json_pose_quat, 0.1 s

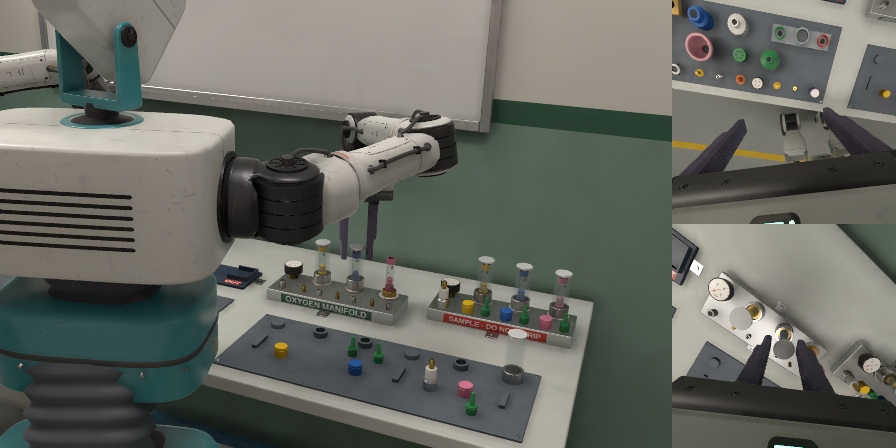R 575 -305 871, 0 1 -100, 19 -98 -1, 41. L 366 141 1008, 0 0 -100, 0 -100 0, 128. Base. Camera -821 -373 1435, 94 8 -34, 9 -100 3
{"right": {"position": [0.575, -0.305, 0.871], "rotation": [0.003, -0.995, -0.095, 0.001], "gripper": 0.041}, "left": {"position": [0.366, 0.141, 1.008], "rotation": [0.000, 1.000, 0.000, 0.000], "gripper": 0.128}, "base": [0.000, 0.000, 0.000]}

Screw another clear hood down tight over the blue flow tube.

{"right": {"rotation": [0.001, -0.995, -0.102, -0.003]}}
